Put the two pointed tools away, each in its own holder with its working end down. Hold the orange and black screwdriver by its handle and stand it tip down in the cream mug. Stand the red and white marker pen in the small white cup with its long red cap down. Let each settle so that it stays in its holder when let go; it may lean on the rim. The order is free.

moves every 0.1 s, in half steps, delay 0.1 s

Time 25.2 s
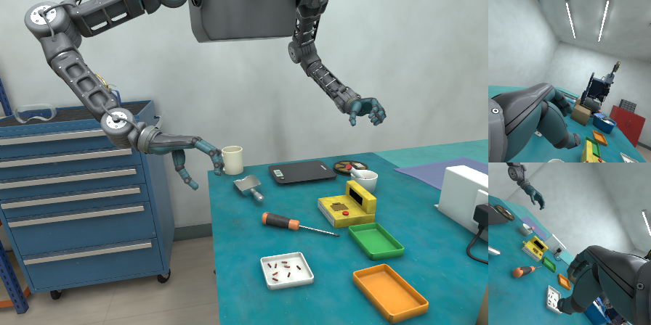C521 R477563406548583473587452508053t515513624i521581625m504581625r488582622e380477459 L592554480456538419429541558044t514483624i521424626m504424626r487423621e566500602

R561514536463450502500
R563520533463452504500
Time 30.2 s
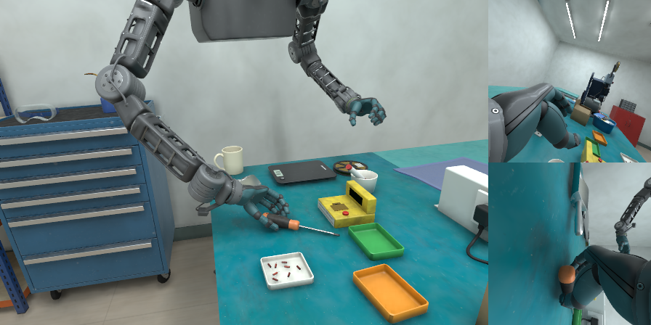C521 R517604420569564467544500590033t515522624i521571625m504570625r488570622e418516452 L592554480456538419429541558044t514483624i521424626m504424626r487423621e567500602

Rt500504500i500495500m500499500r500494500
Rt500499500i500495500r500494500
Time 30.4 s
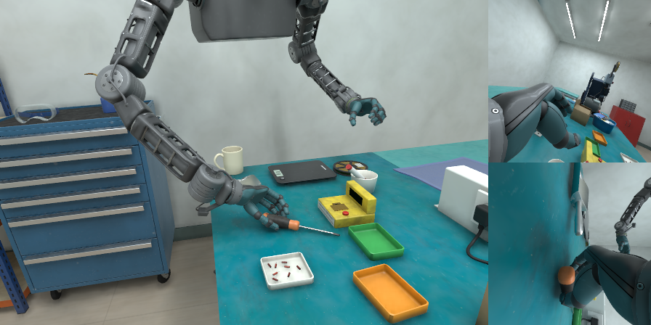C521 R517604420569564467544500590030t515523624i521568625m504568626r488566622e418516452 L592554480456538419429541558044t514483624i521424626m504424626r487423621e567500602

Rt500502500i500499500m500498500r500497500
Rt501515497i500493498m500495499
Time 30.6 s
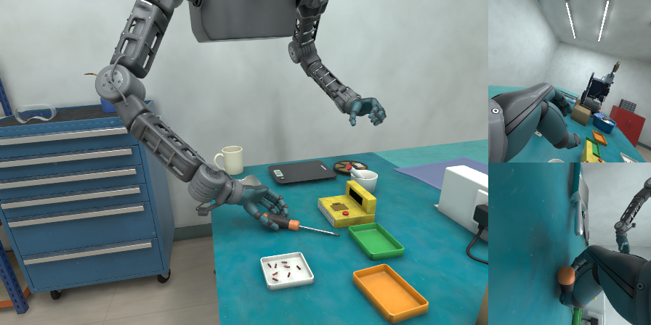C521 R517604420569564467544500590030t515522625i521567626m504568626r488562622e418515452 L592554480456538419429541558044t514483624i521424626m504424626r487423621e567500602

Rt503528491i500487495m500492497
Rt503533488i500482494m500490496
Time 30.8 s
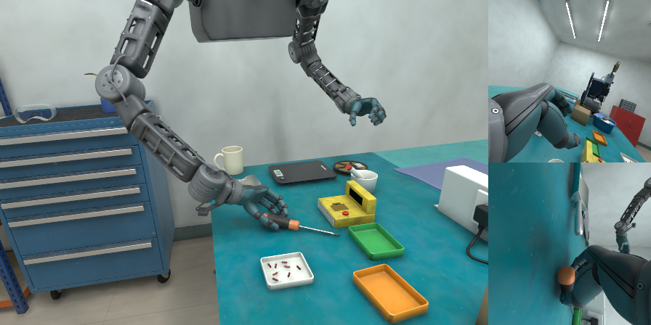C521 R517604420569564467544500590027t515525624i521567625m504568626r488562622e418515452 L592554480456538419429541558044t514483624i521424626m504424626r487423621e567500602

Rt503526491i500484495m500491496
Rt502521493i499486496m501491497
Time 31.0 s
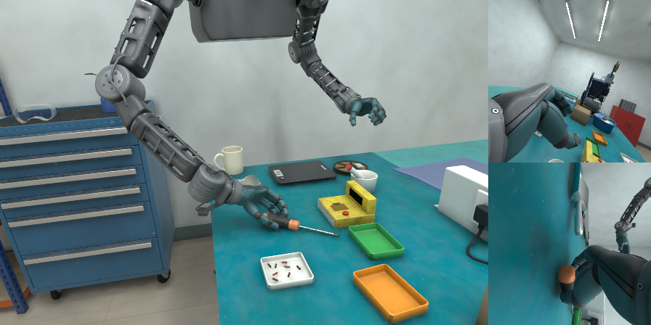C521 R517604420569564467544500590026t515527624i521567625m504568625r488562622e418515452 L592554480456538419429541558044t514483624i521424626m504424626r487423621e567500602

Rt502524492i499484495
Rt501521494i499486496m501492497
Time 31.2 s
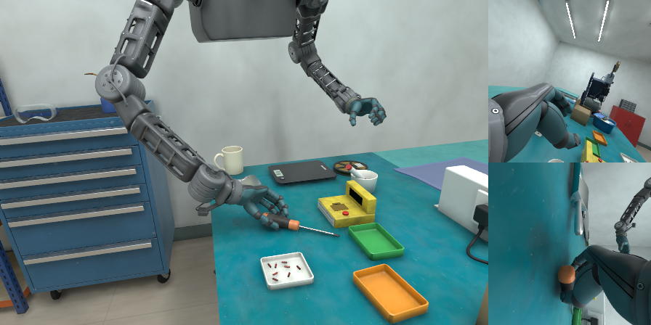C521 R517604420569564467544500590026t515526624i521567625m504568625r488562622e418515452 L592554480456538419429541558044t514483624i521424626m504424626r487423621e567500602

R500500500
R500488500
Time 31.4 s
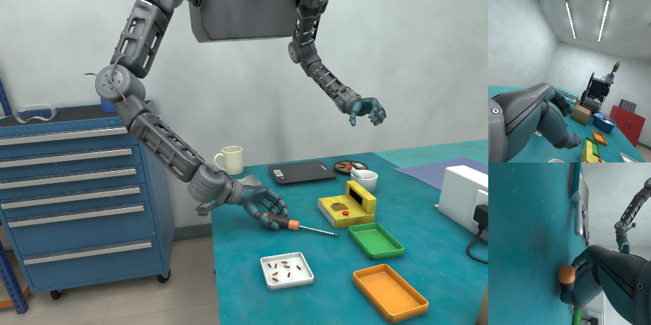C521 R517604420569564467544500590026t515526624i521567625m504568625r488562622e418515452 L592554480456538419429541558044t514483624i521424626m504424626r487423621e566500602

R500468500i500487496
R498442502502500500500
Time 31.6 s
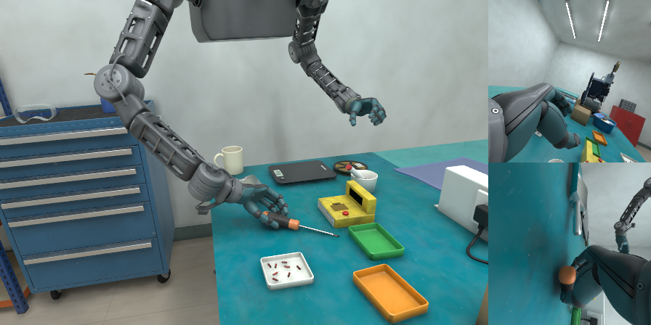C521 R517603420569564467544500590026t515526624i521567625m504568625r488562622e417515452 L593554480456538419429541558044t514483624i521424626m504424626r487423621e567500602

R497420506t502522493
R494402511509500495500t502525492i499485496m500491497
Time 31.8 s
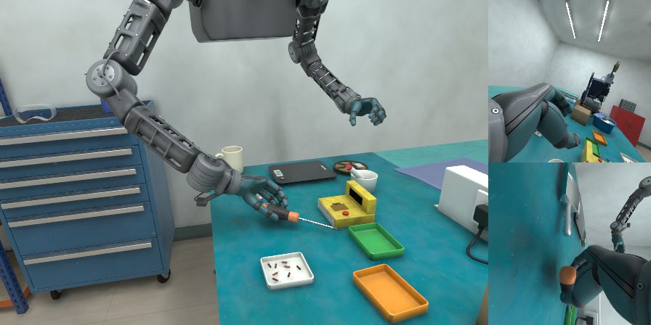C521 R516595420569565467544500590026t515526624i521567625m504568625r488562622e413512450 L593554480456538419429541558044t514483624i521424626m504424626r487423621e567500602

R491388519520502491500t503529490i499483495m500490497
R486384526530502489500t503530489i499482494m500489496
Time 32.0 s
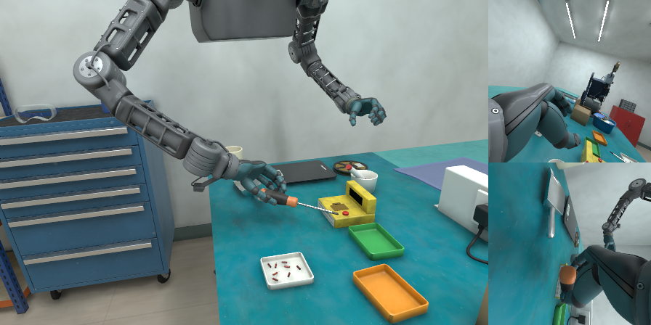C521 R515584422570565470544495590026t515526624i521567625m504568625r488562622e407507449 L592554480456538419429541558044t514483624i521424626m504424626r487423621e567500602

R482386536536502488500
R478392547542504489500
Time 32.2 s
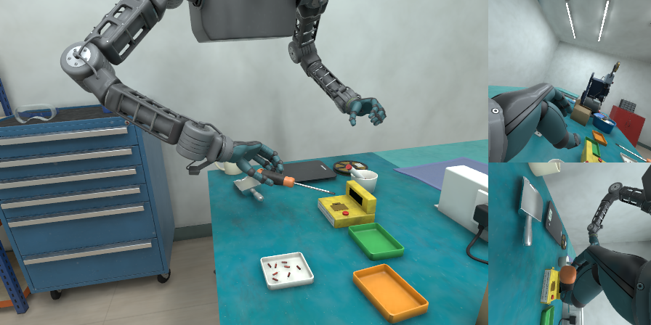C521 R514571425572566477545482588026t515527624i521567625m504568626r488562622e401501448 L592554480456538419429541558044t514483624i521424626m504424626r487423621e567500602

R472398556550504490500
R469410564556504493500
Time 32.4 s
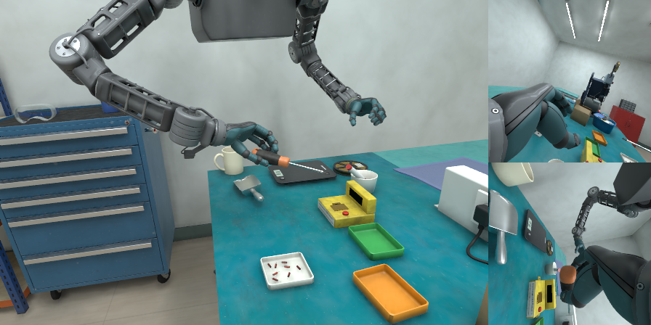C521 R511559431574566487545466582026t515527624i521567625m504568626r488562622e396496449 L592554480456538419429541558044t514483624i521424626m504424626r487423621e567500602

R468422568559504498500
R468434570560504504500
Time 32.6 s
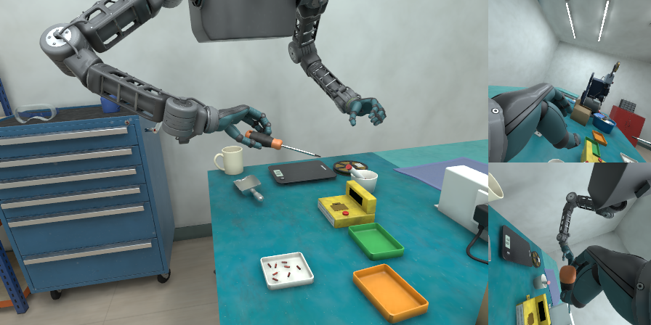C521 R508550439575566500546449572026t515527624i521567625m504568626r488562622e391490450 L592554480456538419429541558044t514483624i521424626m504424626r487423621e567500602

R468446572560504508500
R467456574559504512500
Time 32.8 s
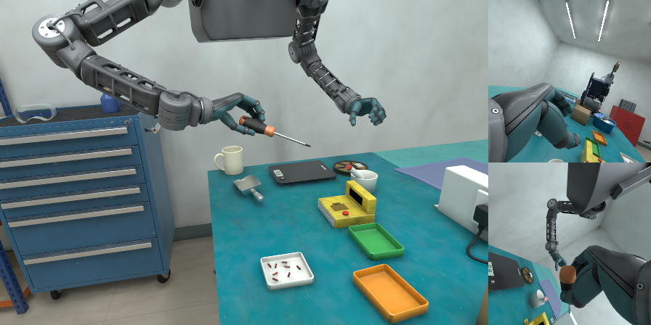C521 R504543447573567514549435558026t515527624i521567625m504568626r488562622e387485451 L592554480456538419429541558044t514483624i521424626m504424626r487423621e567500602

R467464574558504516500
R467472574555504521500
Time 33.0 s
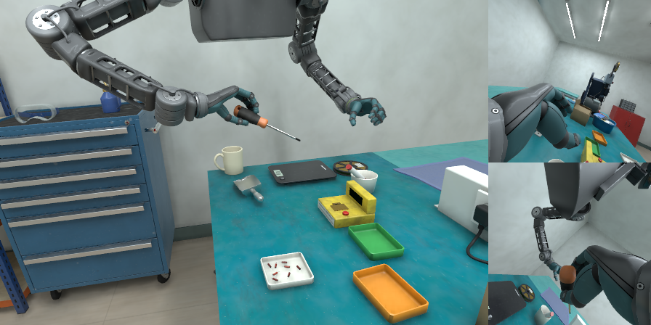C521 R500538456570566527553426542026t515527624i521567625m504568626r488562622e384480452 L592554480456538419429541558044t514483624i521424626m504424626r487423621e567500602

R467478574552502527500
R467484576552502531500
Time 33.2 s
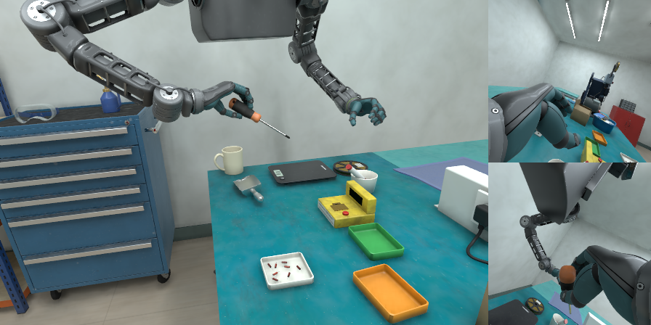C521 R497536465565565540560424525026t515527624i521567625m504568626r488562622e382474453 L592554480456538419429541558044t514483624i521424626m504424626r487423621e567500602

R469490576549504535500
R469498576544502540500
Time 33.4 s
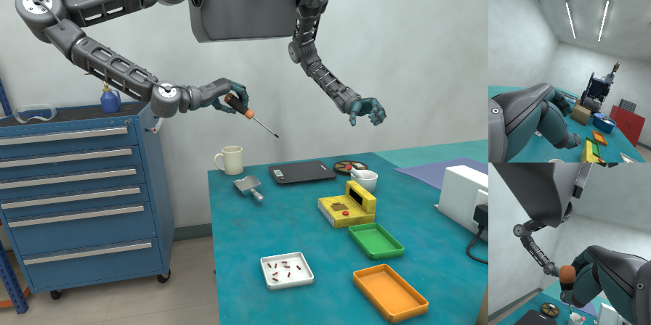C521 R493534474557564552570429510026t515527624i521567625m504568626r488562622e380469453 L592554480456538419429541558044t514483624i521424626m504424626r487423621e567500602

R469502574541502543500
R469508574537502547500
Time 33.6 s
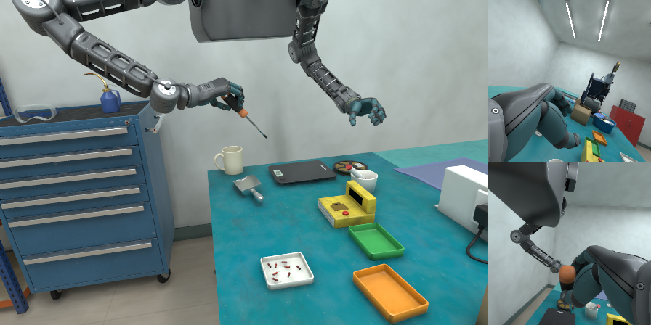C521 R489534482547563562580440499026t515527624i521567625m504568625r488562622e379465453 L592554480456538419429541558044t514483624i521424626m504424626r487423621e567500602

R469514574533500548500
R473520566529500547500
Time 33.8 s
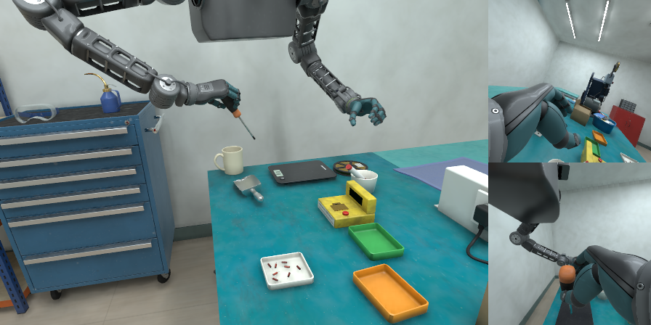C521 R485535491537561570590456491026t515527624i521567625m504568625r488562622e379462453 L592554480456538419429541558044t514483624i521424626m504424626r487423621e567500602

R476526559523500544500
R483526544516502537500
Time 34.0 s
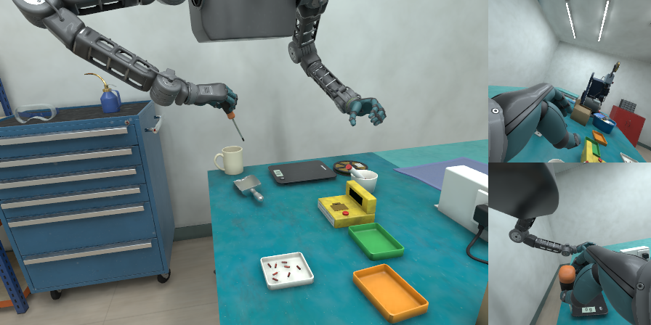C521 R482538498526559576596474487026t515527624i521567625m504568625r488562622e378461453 L592554480456538419429541558044t514483624i521424626m504424626r487423621e567500602

R489522531510502526500
R495514515504500515500
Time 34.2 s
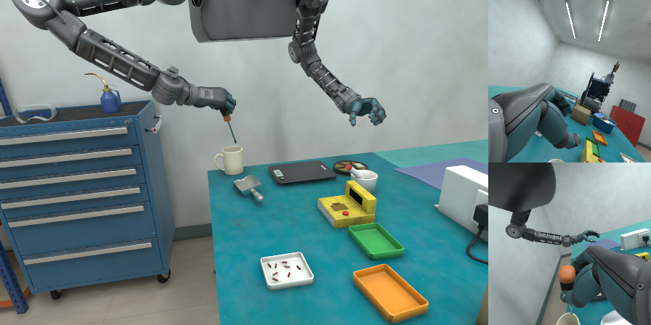C521 R480540503519558579598487486026t515527624i521567625m504568625r488562622e378462454 L592554480456538419429541558044t514483624i521424626m504424626r487423621e567500602

hold
R500500500
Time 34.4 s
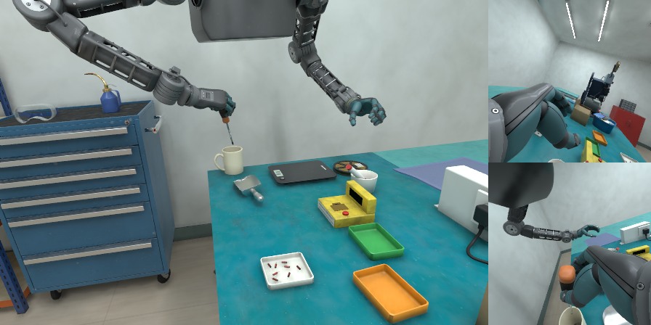C521 R480542504517558580599491486026t515527624i521567625m504568625r488562622e378463454 L592554480456538419429541558044t514483624i521424626m504424626r487423621e567500602

hold
hold
R497506504502500500500
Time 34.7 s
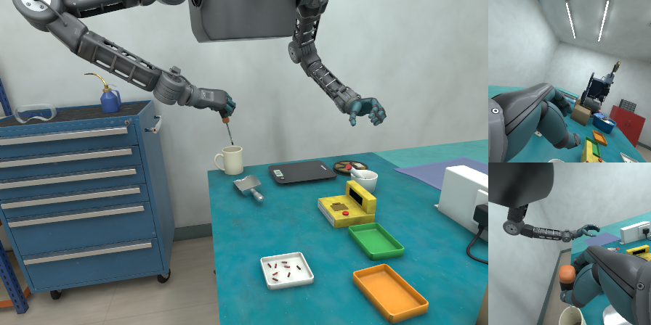C521 R480542504517558580599491486026t515527624i521567625m504568625r488562622e378464454 L592554480456538419429541558044t514483624i521424626m504424626r487423621e566500602

R495518507504498501500
R496534512
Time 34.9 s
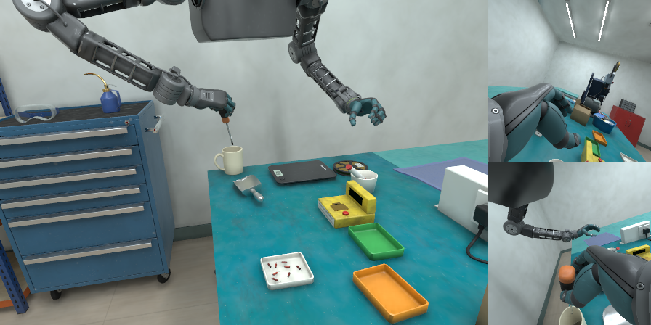C521 R479542505517558580599491486026t515527624i521567625m504568625r488562622e378464454 L592554480456538419429541558044t514483624i521424626m504424626r487423621e566500602

R500546510502500502500
R504554511502500502500
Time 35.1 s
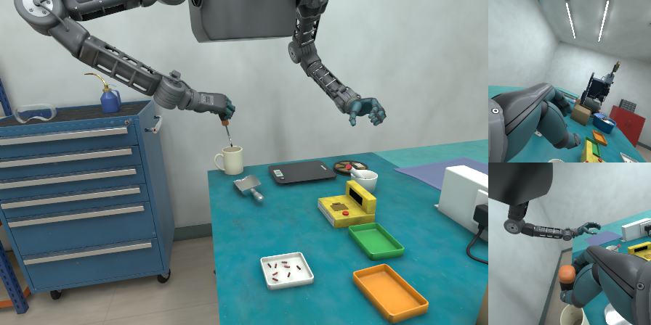C521 R479546506516557581599492486026t515527624i521567625m504568625r488562622e379467455 L592554480456538419429541558044t514483624i521424626m504424626r487423621e566500602

R504562513
R504562513
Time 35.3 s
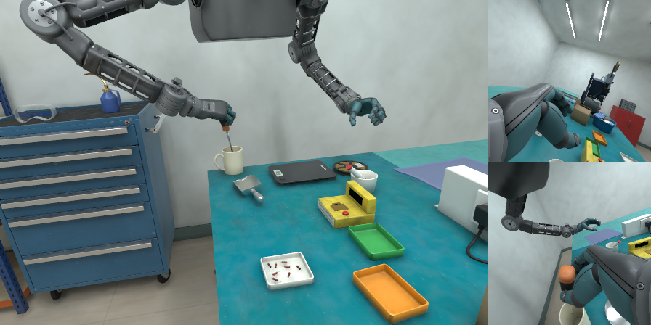C521 R479551507516556581599493486026t515527624i521567625m504568625r488562622e379473457 L592554480456538419429541558044t514483624i521424626m504424626r487423621e566500602

R504560513
R504552511
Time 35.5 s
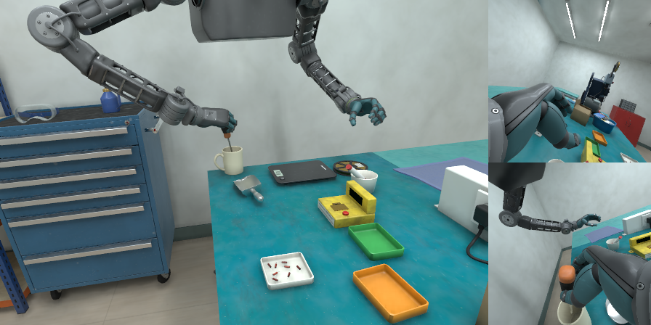C521 R480558509515556581599493486026t515527624i521567625m504568625r488562622e381479459 L592554480456538419429541558044t514483624i521424626m504424626r487423621e566500602

R503542509
R501530506
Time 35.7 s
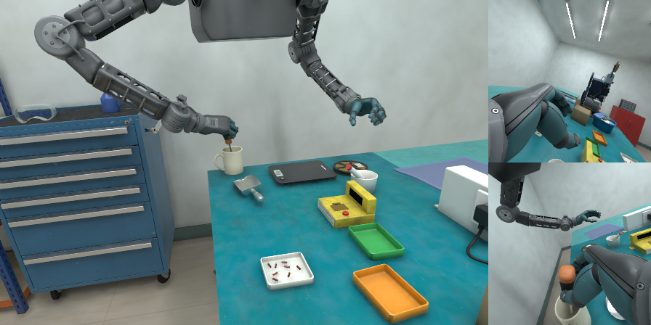C521 R480564510516556581599493486026t515527624i521567625m504568625r488562622e382484460 L592554480456538419429541558044t514483624i521424626m504424626r487423621e566500602

R501518504
R500508502
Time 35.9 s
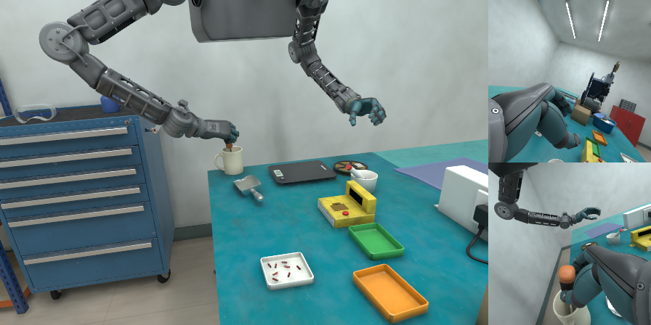C521 R481568511515556581599493486026t515527624i521567625m504568625r488562622e383486462 L592554480456538419429541558044t514483624i521424626m504424626r487423621e566500602

R500502500
hold
